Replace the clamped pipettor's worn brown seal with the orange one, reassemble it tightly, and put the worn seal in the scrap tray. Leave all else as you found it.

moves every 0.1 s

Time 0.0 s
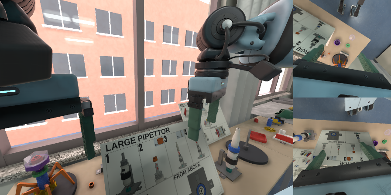C514 R537534311500600500426500432110e609497288 L466533276501600500426501432110e418505223

R500500500500500500460 L500500500500500500460
R502498502502500501460 L499502502501498499460
R505495505505501502460 L496505506504496496460
R510490511510502505460 L492511512507492493461
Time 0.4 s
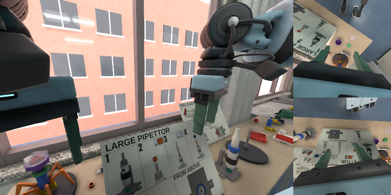C514 R539533312498600506426502433066e610498288 L465534278505600504430506429068e416506222

R515485517516505509500 L487516518510486489500
R520480523518510514500 L483521524513480485500
R522478527519515520500e532535488 L480525530515475482500
R522480528516519525500e531541490 L478528533515472481500
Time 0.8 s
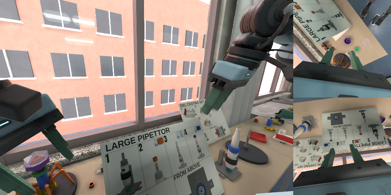C514 R548524323477591534415498448048e622510284 L457544290522594528460535415050e404515217

R522483527511521528500e527544494 L478529533513470481500
R519488526505522529500 L479529532510470482500
R516492525500522530500 L480529531508470482500
R512497523495520530500 L482529530506471483500e490516494
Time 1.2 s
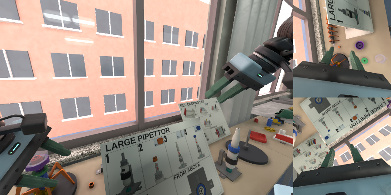C514 R555520332456576548410466472048e632528282 L449555302528583549505550414050e394527211

R509500522491518530500 L484529527504472484500
R504503521488517530500 L487527525503474486500
R499506520485516530500 L489527523502476487500
R493508519481513529500 L491526521501477487500
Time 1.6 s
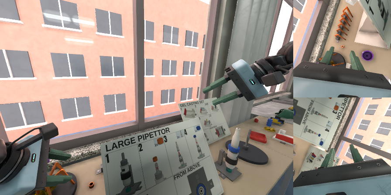C514 R556522343435558549437423508048e636540279 L442569314522574564553546429050e393532212

R487508517479510528500 L493526520500478487500
R480508515476508526500 L495525519499478488500
R474508513474506525500 L495525518499479489500
R468507510472504523500 L496524517499479489500
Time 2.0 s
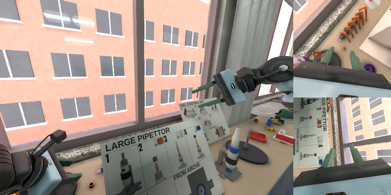C514 R547525349420546538472415545048e636543282 L440580322513572568580533450050e394537217

R462505506471501521500 L498525515499479489500e507511515
R456503501469499519500 L499525515499478489500e508510516
R452500496468497516500 L500526514499478489500
R450498491468494513500 L502526513498477489500
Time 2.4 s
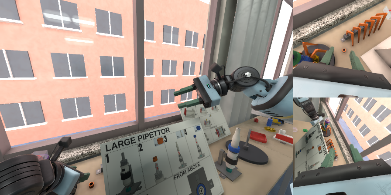C514 R527526349408536516490440580048e631542295 L440591329503572570596517479050e398542224

R449497486468492511500 L503528511498477489500
R451495482469491508500 L504525510499478490500
R453495479471491504500 L505521507499481491500
R460495478475491502500 L505515505499485493500e510508511
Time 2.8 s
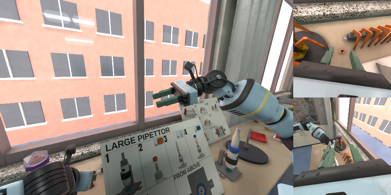C514 R506524341405528488482480596048e619548315 L442601332492574567600503509050e403550232

R468495480480492501500 L503510503499490496500
R478496484486494500500 L501506501499495498500
R485498489490496499500 L501503500
R492499494 L500500500500499500500
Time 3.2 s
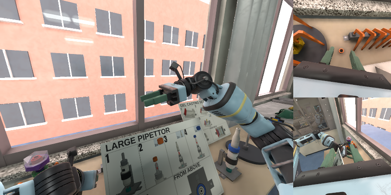C514 R497523335406525475474500597048e607555326 L442604333490575565599500516050e406552234

R497499498498499500500
hold
hold
L500500500500500500486
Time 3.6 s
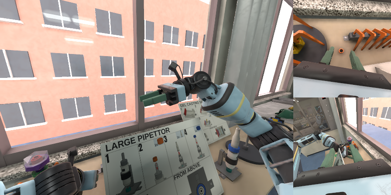C514 R497522335406524474474500596048e606555327 L442604333489575565599500516049e406552234

L500501501
L500503502
L500507504
L499510506
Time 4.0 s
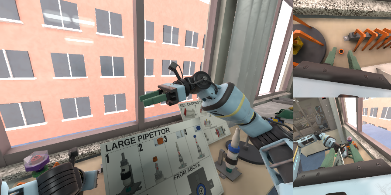C514 R497522335406524475474500597048e606555327 L442606334489575565599500516036e406553235

L500513506
L500516506
L500515504
L499512503
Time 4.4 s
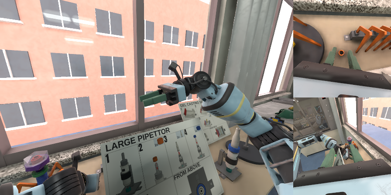C514 R497522335406524475474500597048e606555327 L442611336489575565599500516036e408557237

L500509501
L500505500
L500502500
hold
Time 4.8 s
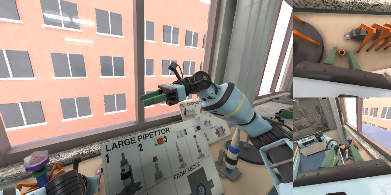C514 R497522335406524475474500597048e606555327 L442614337489575565599500516036e408559237

hold
L500500500500501500464
hold
L500500500500500500500
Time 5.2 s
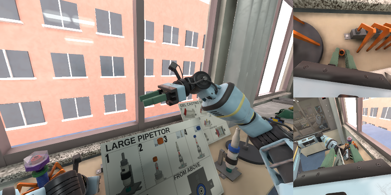C514 R497522335406524475474500597048e606555327 L442614337490575566599500515018e408559237

hold
hold
hold
L500496500
L500491499
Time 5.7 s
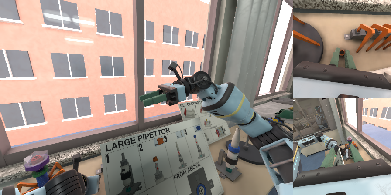C514 R497522335406524475474500597048e606555327 L442613337490575566599500516018e408558237

L498484497
L496477494e494485495
L494472488500499500500e490479490
L493470482
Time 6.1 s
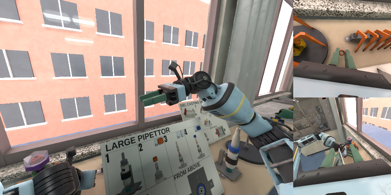C514 R497522335406524475474500597048e606555327 L440602333489575566599500516018e405552234

L492469476
L493469473499499500500
L494469472
L495470471500499500500
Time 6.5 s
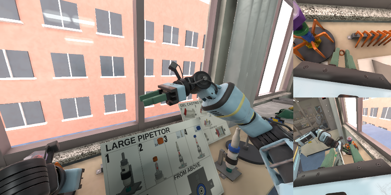C514 R497522335406524474474500596048e606555327 L437589321488575565598500517018e399544225

L496471470500499500500e487480476
L497472469e490478477
L497471469499499500500
L497472469
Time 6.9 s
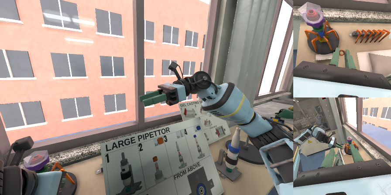C514 R497522335406524474474500597048e606555327 L436576307487575565598500519018e393535215

L498471469500499500500
L498472469500499500500
L498473470500499500500
L498476472499498500500
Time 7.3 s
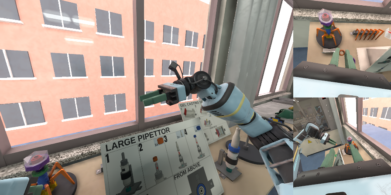C514 R497522335406524474474500596048e606555327 L435564294486574565598500520018e390529204

L499482479
L500488487
R500501500 L500495494
hold
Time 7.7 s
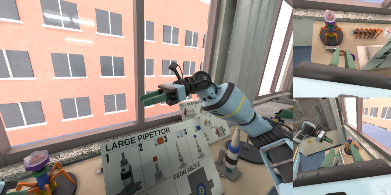C514 R497522335406524475474500597048e606555327 L435560289486575565598501521018e389526199

L500500500
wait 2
B499498499
B497496498
B495493497
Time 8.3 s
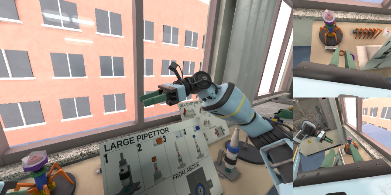C514 R497522335406525475474500597048e606555327 L435560289486575565598500521018e389526199

B493489496
B491486495
B488484494
B486481492
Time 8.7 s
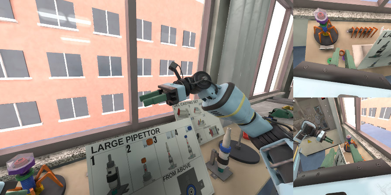C514 R497522335406525475474500597048e605555327 L435560289486575565598500521018e388526198

B485478491
B483476490
B482473490
B480471489
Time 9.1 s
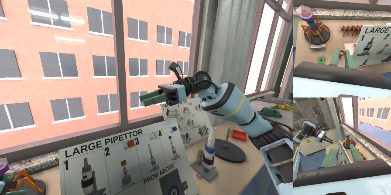C514 R497522335406524475474500597048e604555327 L435560289486575565598500521018e388526198

B478469488
B477468486
B476466486
B475464486
